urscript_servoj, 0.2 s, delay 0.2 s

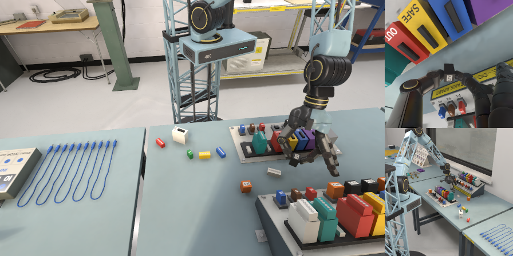R joints -26 44 -30 111 22 18 -48, 742 -32 69, 23 -22 -95, 83 56 7, 17, tips 0 -21 175, 30 111 168, 0 19 178, -30 107 171. Torso joints 517. Camera 964 -509 585, -67 30 -68, 44 90 -3
servoj([-0.4590, 0.7751, -0.5305, 1.9293, 0.3859, 0.3112, -0.8385])
rq_move(227)
set_thumb([0.000, -0.021, 0.175])
set_index([0.030, 0.111, 0.168])
set_middle([0.000, 0.019, 0.178])
set_ring([-0.030, 0.107, 0.171])
set_torso([0.517])

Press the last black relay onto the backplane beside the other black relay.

servoj([-0.3022, 0.5512, -0.3271, 2.0896, 0.2562, 0.2294, -1.2267])
rq_move(252)
set_thumb([0.000, 0.007, 0.162])
set_index([0.030, 0.099, 0.174])
set_middle([0.000, -0.026, 0.152])
set_ring([-0.030, 0.108, 0.170])
